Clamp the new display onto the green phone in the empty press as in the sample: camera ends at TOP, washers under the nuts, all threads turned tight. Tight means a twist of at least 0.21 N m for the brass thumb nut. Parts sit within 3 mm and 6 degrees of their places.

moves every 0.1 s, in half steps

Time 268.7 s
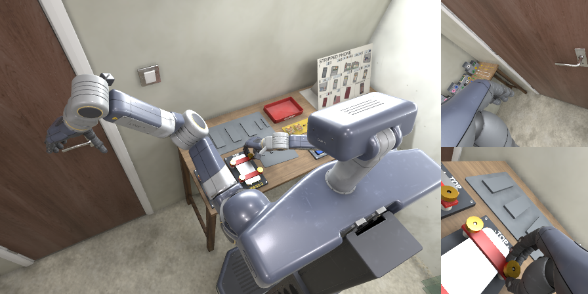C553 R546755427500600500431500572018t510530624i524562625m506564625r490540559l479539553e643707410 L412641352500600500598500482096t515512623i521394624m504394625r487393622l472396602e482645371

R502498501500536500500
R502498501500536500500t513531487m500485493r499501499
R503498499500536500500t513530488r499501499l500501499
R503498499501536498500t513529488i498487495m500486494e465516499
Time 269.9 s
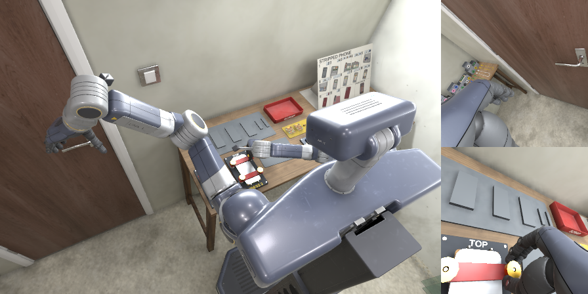C553 R545755427500600500506500600019t514529625i525561625m507566626r490543556l478542551e621718406 L412641352500600500598500482096t515512623i521394624m504394625r487393622l472396602e482645371

R507500499500512500500t496497499i501504500m500501499
Rt498497499i500505500m500503499
R504500497t501492500i500509500m499508500r500498502l500499502
Rt503493500i499509500m499506500r500499504
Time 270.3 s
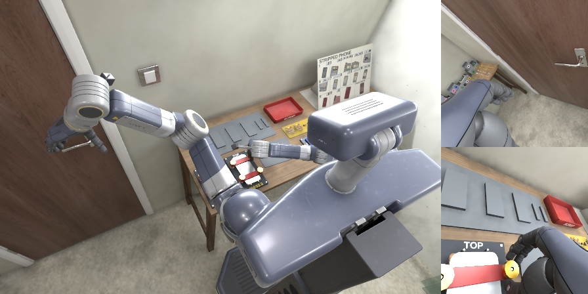C553 R546755427500600500512500599029t510525624i525567625m507570625r490543556l478542551e620719406 L413641352500600500598500482096t515512623i521394624m504394625r487393622l472396602e482645371

Rt504495500i499506500r500498507l501498506
Rl501499503
R501492498500496500500t502500500r500500504
R499478497500490500500r500500502l500500502
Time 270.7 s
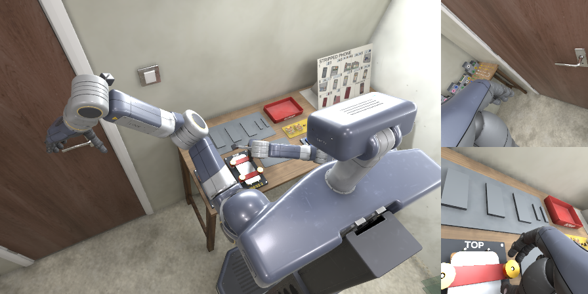C553 R546754427500600500510500599038t514520624i524573625m506573625r490541563l479540556e620719406 L412641352500600500598500482096t515512623i521394624m504394625r487393622l472396602e482645371

R497470496500472500500r500500502
R495468496500446500500r500499503e542476519
R492470494500430500500r500500502l500500502e556468522
R486474491500424500500r500500501e555466519
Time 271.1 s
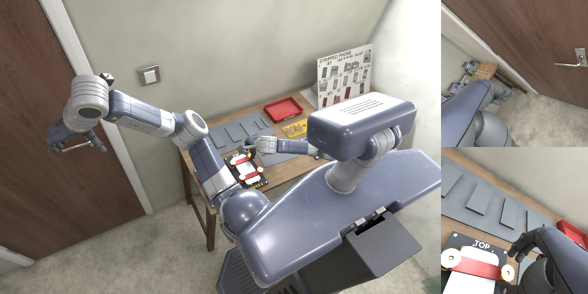C553 R545749427500600500481500598038t515520624i524573625m506573625r490540565l478540558e628714410 L412641352500600500598500482096t515512623i521394624m504394625r487393622l472396602e482645371

R483478490499422502500e550464517
R480484486499422502500e544460518
R476488485500424500500l501499501e534456522
R474490486500424500500
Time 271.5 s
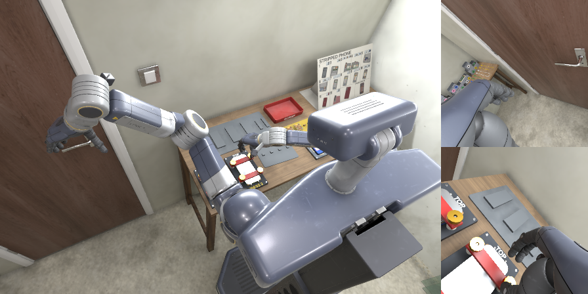C553 R540744424501600501424500565038t515520624i524573625m506573625r490541566l478540559e637705414 L413641352500600500598500482096t515512623i521394624m504394625r487393622l472396602e482645371

R473494487499424502500
R474498486497422501500
R474500486497422501500
R472502485499424502500
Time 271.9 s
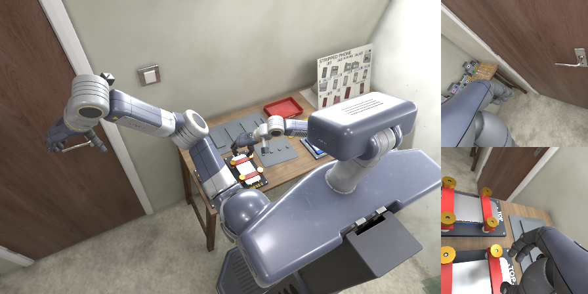C553 R534744421501600500401501512038t515520624i524573625m506573625r490541566l479539560e637695420 L413641352500600500598500482096t515512623i521394624m504394625r487393622l472396602e482645371

R474506486499424502500
R475510486499422502500
R477516487499422502500
R482520487500422500500
